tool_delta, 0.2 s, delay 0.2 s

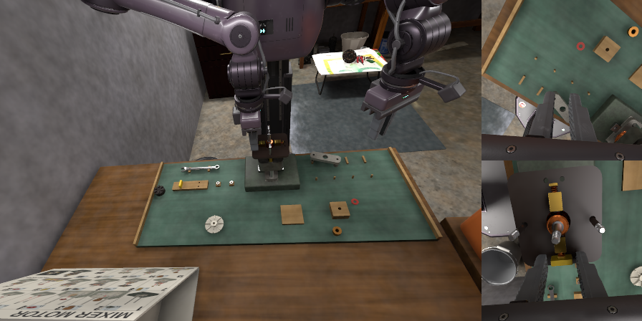R -19 453 481, 0 100 1, -3 1 -100, 32. L 272 393 413, -1 100 0, -88 0 -47, 16. Base. Camera 623, -9 74 67, 99 13 0

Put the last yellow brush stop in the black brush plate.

R450507466500500500500 L500500500500500500500 B500500500
